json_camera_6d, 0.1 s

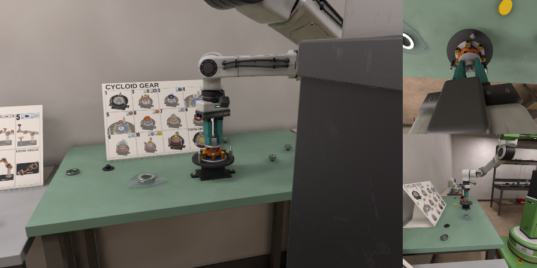R 36 17 925, 1 96 27, 87 -15 47, 24. Base. Camera 389, -1 -96 -28
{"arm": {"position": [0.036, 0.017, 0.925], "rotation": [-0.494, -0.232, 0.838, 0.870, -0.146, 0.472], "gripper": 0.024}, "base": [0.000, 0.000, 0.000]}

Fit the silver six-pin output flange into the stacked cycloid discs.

{"arm": {"position": [0.036, 0.022, 0.927], "rotation": [-0.493, -0.233, 0.838, 0.870, -0.146, 0.471], "gripper": 0.000}, "base": [0.000, 0.000, 0.000]}
